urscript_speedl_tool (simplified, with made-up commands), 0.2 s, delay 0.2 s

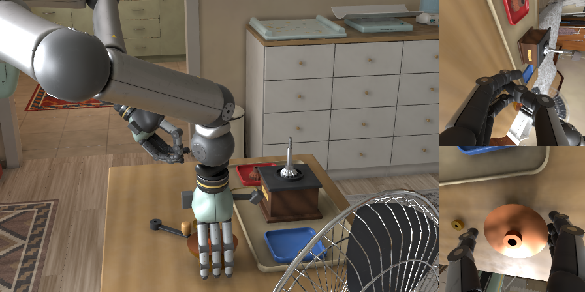R -22 618 1004, -3 98 17, 15 18 -97, 124, tips 0 -72 146, 23 71 147, 0 70 147, -23 71 147. L -99 546 1290, 72 61 -32, 56 -79 -25, 0, tips 0 -2 137, 23 7 141, 0 -9 148, -23 7 141. Base. Camera 663, 0 38 93, 100 1 0

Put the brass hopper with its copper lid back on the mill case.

right: speedl(in_tool([0.000, 0.000, 0.000, 0.00, 0.00, 0.00]), a=5)
right: rq_move(1)
right: set_thumb([0.000, 0.000, 0.000])
right: set_index([0.000, 0.000, 0.000])
right: set_middle([0.000, 0.000, 0.000])
right: set_ring([0.000, 0.000, 0.000])
left: speedl(in_tool([0.000, 0.000, 0.000, 0.00, 0.00, 0.00]), a=5)
left: rq_move(255)
left: set_thumb([0.000, 0.056, 0.031])
left: set_index([0.000, -0.031, 0.016])
left: set_middle([0.000, -0.034, 0.019])
left: set_ring([0.000, -0.031, 0.015])
set_base([0.000, 0.000, 0.00])
